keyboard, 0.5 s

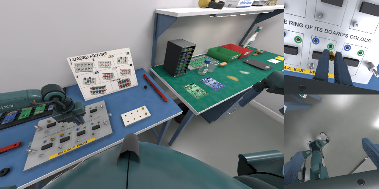R 420 263 199, 0 100 0, 96 -1 -29, 110. L -324 457 244, 1 100 0, 90 0 43, 11. Base. Camera 531, 0 72 70, 100 0 0

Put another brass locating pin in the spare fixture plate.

L> a29 f24 s11 x11
